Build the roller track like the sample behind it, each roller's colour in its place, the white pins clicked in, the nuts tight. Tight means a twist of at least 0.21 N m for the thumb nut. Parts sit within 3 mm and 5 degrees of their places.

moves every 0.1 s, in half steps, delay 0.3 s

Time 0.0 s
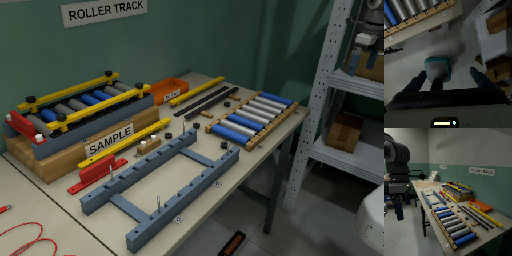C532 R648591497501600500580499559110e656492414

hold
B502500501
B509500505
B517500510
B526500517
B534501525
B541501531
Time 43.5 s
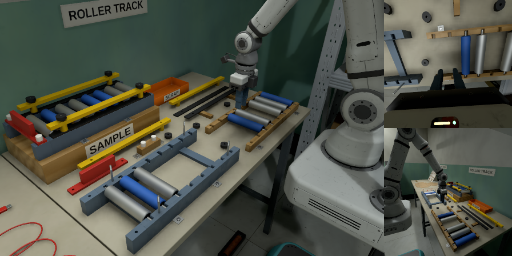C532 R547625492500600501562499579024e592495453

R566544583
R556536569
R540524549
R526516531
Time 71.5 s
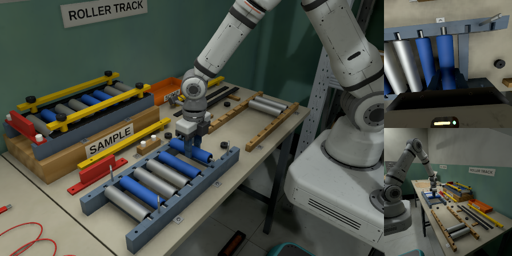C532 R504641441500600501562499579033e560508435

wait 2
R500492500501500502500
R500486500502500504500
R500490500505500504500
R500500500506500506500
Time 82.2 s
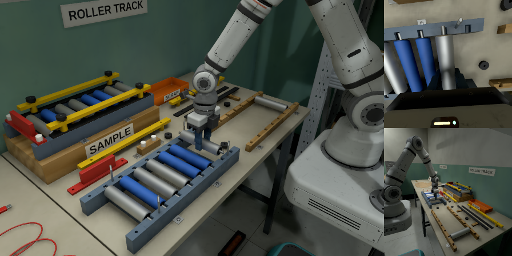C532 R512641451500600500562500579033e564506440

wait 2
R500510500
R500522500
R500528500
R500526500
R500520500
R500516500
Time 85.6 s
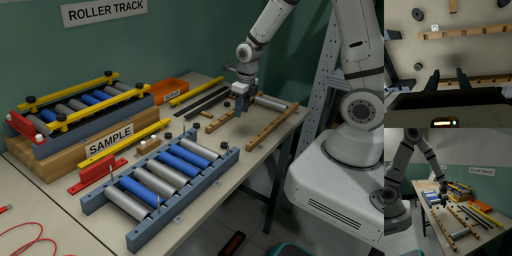C532 R551634498499600500562501579042e588499461

R584502607
R584502607
R581500606
R577502599
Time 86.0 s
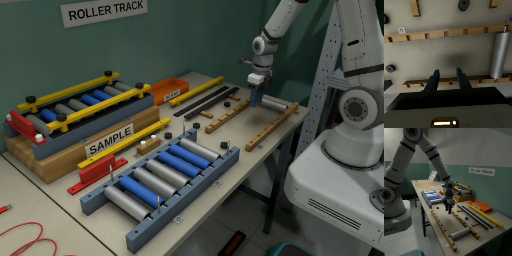C532 R568634519499600500562500579042e595501471

R568506586
R555512570
R535518547
R517522523
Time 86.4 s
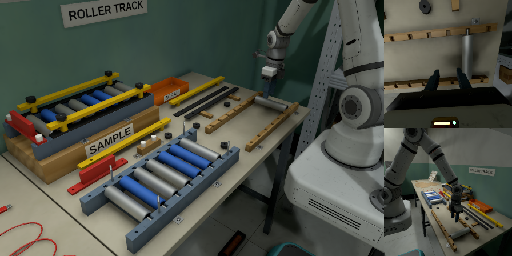C532 R585634539500600500562500579042e603505481

R507514508
hold
hold
hold
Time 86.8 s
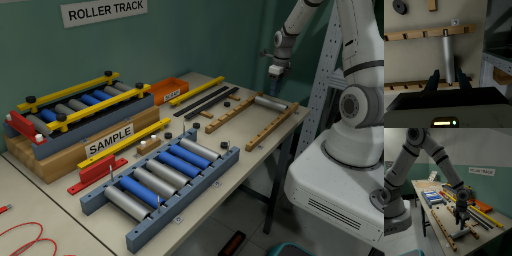C532 R594637549500600500562500579042e606509489

hold
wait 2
R498526501
R498550501
R500566500
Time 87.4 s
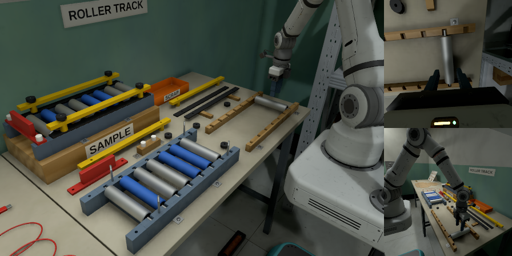C532 R594638549500600500562500579042e606510489

R500560500
R502546499
R500530500
R500514500
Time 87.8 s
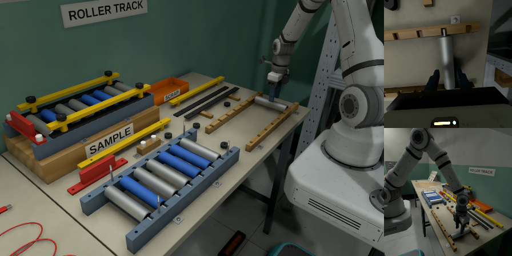C532 R594646549500600500562500579042e605514494

hold
R500500500
hold
hold
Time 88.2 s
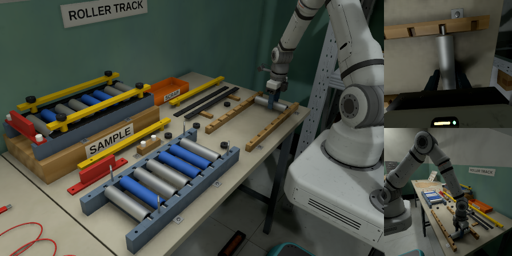C532 R594653549500600500562500579042e604518498

R500500500500500500482
hold
hold
hold
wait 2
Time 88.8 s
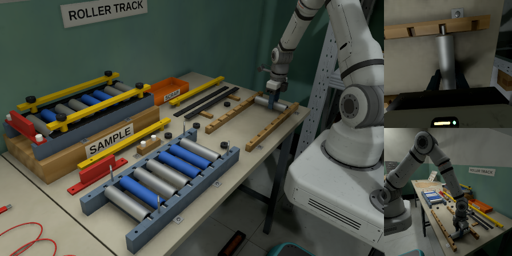C532 R594653549500600500562500579033e604518498

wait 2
R500466500
R495432496
R476414468
R452426437
R430454413
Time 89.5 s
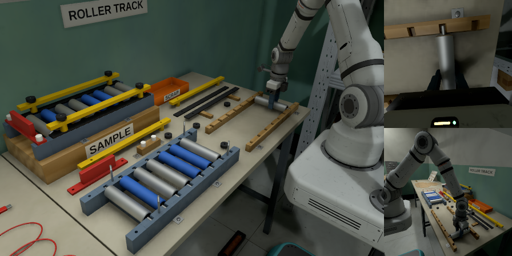C532 R594652549500600500562500579033e604517497

R420480400
R416498393
R416500393
R416500393
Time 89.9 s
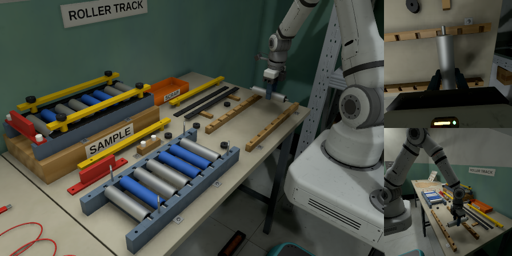C532 R585637539500600501562499579033e602506483

R416500393
R415500391
R415500391
R415500394
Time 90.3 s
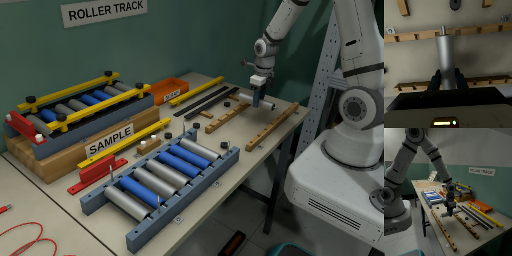C532 R568637518500600501562499579033e593502472

R416500393
R415500394
R415500394
R416500396
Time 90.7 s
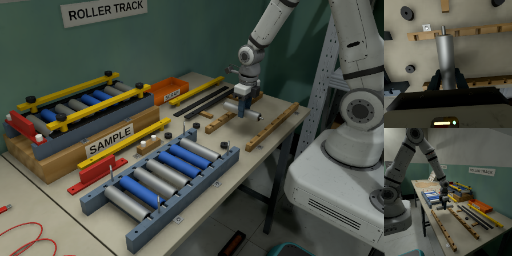C532 R550637497500600501562499579033e585500462

R419500398
R430502410
R443506429
R464516456
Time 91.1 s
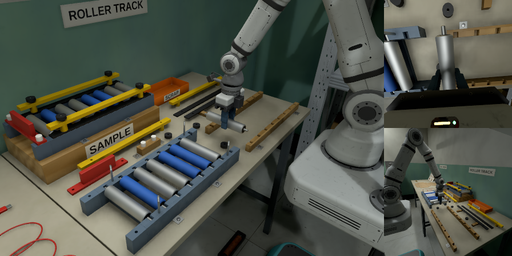C532 R533637476500600501562499579033e577501452

R481520478
R494516494
hold
hold
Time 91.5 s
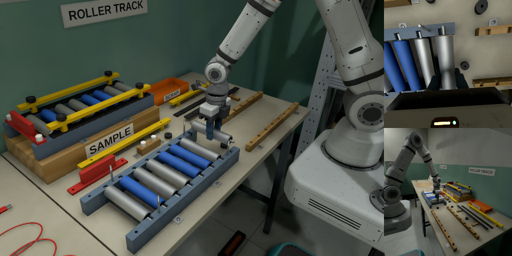C532 R521639462500600501561499579033e570503445

hold
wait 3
R500512500
R500524500
R500528500
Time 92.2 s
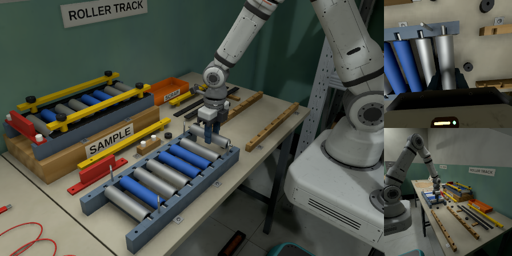C532 R520641461500600500562500579033e568504445

R500524500
R502520499
R500518500
R500510500
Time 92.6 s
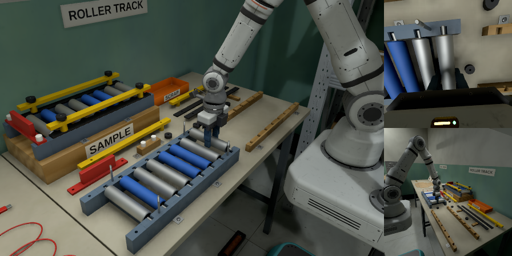C532 R520645461500600500562500579033e565506446

hold
hold
hold
R500500500500500500510
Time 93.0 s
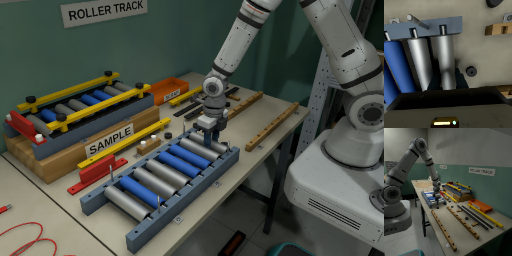C532 R520648461500600500561500579033e562508447

R500498500500500500509
hold
hold
hold
hold
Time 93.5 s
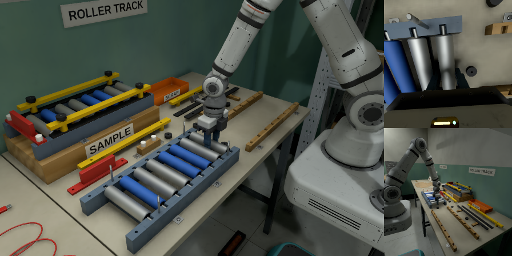C532 R520648461500600500562500579040e562508447

R500470500500500500494
R500438504500498500500
R497414529500484500500
R496414559500468500500
R492438593500450500500
